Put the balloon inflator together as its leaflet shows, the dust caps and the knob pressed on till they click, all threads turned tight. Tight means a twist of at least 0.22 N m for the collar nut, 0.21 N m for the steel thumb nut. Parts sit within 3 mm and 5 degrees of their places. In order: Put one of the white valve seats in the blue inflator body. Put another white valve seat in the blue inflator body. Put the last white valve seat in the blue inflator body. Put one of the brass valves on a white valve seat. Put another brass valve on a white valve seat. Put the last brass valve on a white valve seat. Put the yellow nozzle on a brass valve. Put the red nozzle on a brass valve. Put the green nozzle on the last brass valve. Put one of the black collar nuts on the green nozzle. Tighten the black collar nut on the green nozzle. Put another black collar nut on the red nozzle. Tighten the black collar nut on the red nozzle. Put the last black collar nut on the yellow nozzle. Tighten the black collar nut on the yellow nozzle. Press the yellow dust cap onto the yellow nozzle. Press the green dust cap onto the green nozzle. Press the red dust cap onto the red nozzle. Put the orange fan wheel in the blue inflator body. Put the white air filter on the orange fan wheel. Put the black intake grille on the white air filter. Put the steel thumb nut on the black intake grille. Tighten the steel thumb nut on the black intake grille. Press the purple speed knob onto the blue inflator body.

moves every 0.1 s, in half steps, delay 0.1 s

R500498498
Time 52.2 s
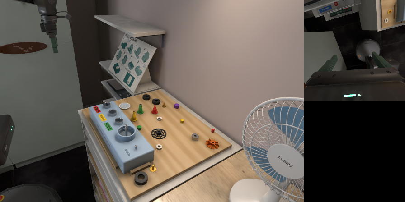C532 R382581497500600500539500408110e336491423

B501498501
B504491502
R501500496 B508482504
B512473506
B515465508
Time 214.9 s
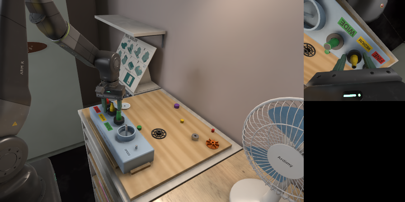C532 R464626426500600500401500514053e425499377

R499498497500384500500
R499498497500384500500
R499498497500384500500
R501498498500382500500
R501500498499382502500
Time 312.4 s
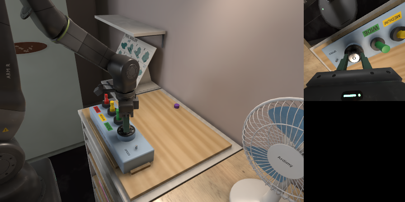C532 R483619392500600500474500596038e429493358

R500498500500474500500
hold
hold
hold
hold
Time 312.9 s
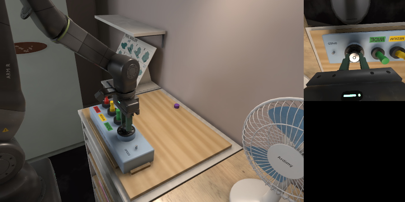C532 R483619392500600500444500583028e429493358

hold
R498500499502546501500
R498500499502592501500
R498500499500610500500
R498500499500612500500
R498500499500614500500
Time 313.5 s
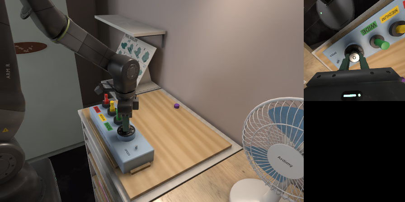C532 R483619392500600500505500600028e429493358

R498500499500612500500
R498500499500612500500
R498500499500612500500
R498500499500612500500
R498500499500612500500
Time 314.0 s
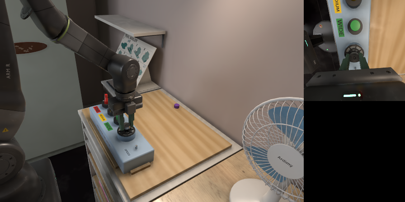C532 R483619392500600500589500546028e429493358

R498500499500612500500
R498500499500612500500
R500500500500612500500
R500500500500612500500
R500500500501612498500
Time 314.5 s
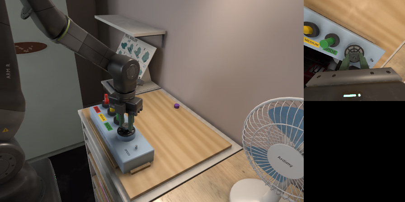C532 R483619392500600500585500447028e429493358

R500500500501610498500
R500500500500592500500
R500500500500570500500
R500500500500560500500
R500500500501560498500
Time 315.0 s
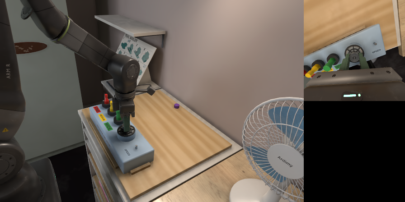C532 R483619392500600500517500402028e429493358

R498500499501560498500
R498500499500560500500
R498500499502562501500
R500500500502564501500
R500500500500564500500
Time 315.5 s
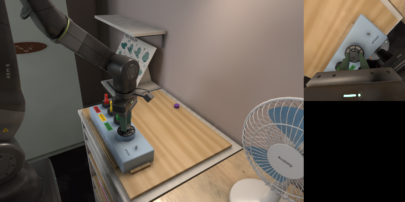C532 R483619392500600500465500406029e429493358

R500500500500558500500
R498500499500538500500
hold
hold
hold
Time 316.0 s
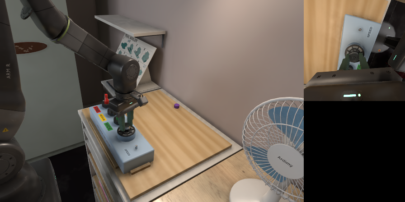C532 R483619392500600500436500424028e429493358

R501500498500524500500
R501500498500542500500
R498500499500532500500
hold
hold
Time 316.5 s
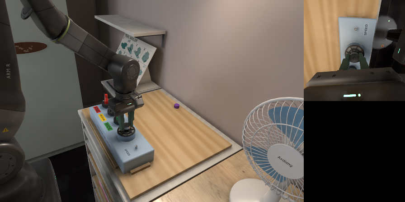C532 R483619392500600500422500437028e429493358

R498500499500504500512
hold
hold
hold
hold
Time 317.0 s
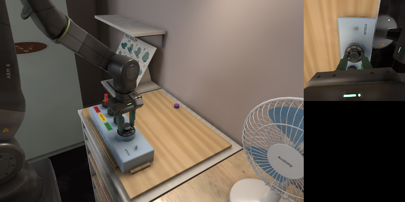C532 R483619392500600500421500438040e429493358

hold
R501482498
R502466501
R506462508501496498500
R514470520500490500500
R536484544500480500500
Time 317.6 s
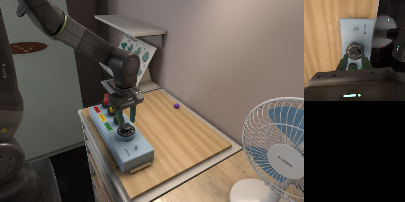C532 R484613392500600500422500438040e426492356

R553498567500468500500
R564512584500460500500
R568522589500458500500
R570528590500458500500
R568528589500458500500
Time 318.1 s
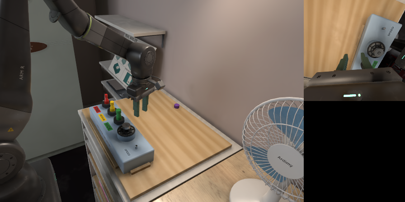C532 R498614411500600500443500418040e438498369

R568528589503458499500
R568528589503458499500
R568526589501458498500
R570526590501458498500
R569528587502456501500
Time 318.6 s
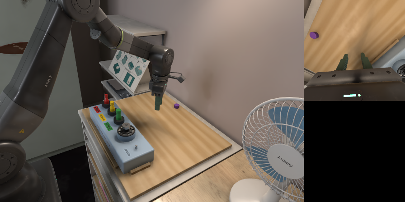C532 R516622435500600500480500402040e453514388

R569528588502456501500
R569526588501458498500
R567526587501460498500
R560528578503464499500
R549530561503470499500
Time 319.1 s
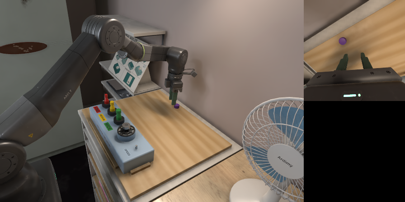C532 R535629460500600499519499402040e467540405

R528528535503482499500
R512526515
R503514503
R500504500500500500500
hold
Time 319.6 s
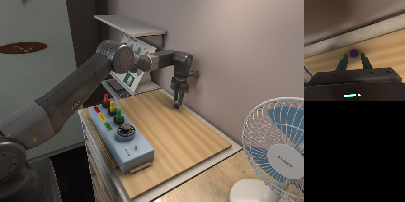C532 R542637469500600500533500406040e472557411

hold
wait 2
R499498496
R498496495
hold
hold
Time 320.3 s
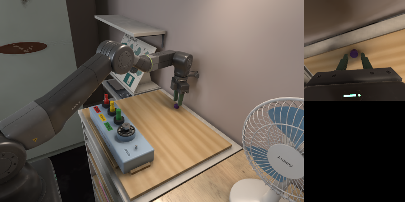C532 R542637469500600500534500406040e472558411

hold
R499512497
R499526497
R497530497
R497526497
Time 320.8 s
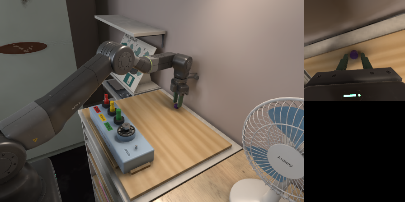C532 R542640469500600500534500406040e472558412

R499514497
hold
hold
R499498497500500500476
hold
hold
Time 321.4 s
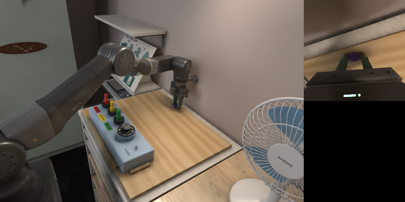C532 R542643469500600500534500406040e473560412

hold
hold
hold
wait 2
R496482494
R491466484
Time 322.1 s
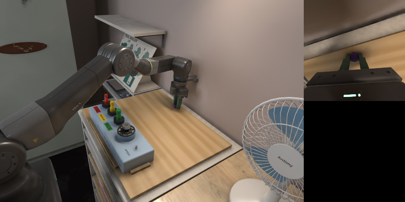C532 R542643469500600500534500406027e473560412

R478460459
R465466431
R453468410
R449470398
R446472392
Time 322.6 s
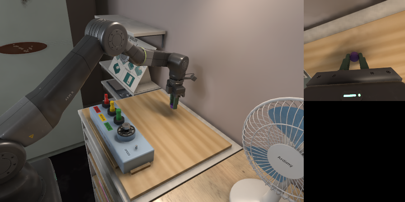C532 R534634453500600500534500406027e467539404

R444472392
R444472394
R444472394
R446474394
R446474394
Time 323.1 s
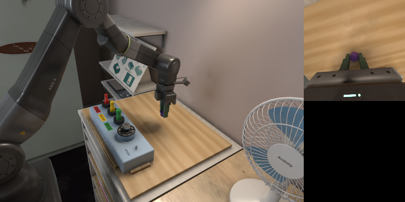C532 R519627425500600501533500406027e457515386

R446472394
R443472396
R444474394
R446474394
R447472397
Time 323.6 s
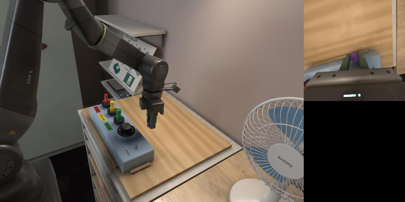C532 R505620396500600500534500406027e445500368

R449476402
R456486419
R468500440
R482514466
R492524487
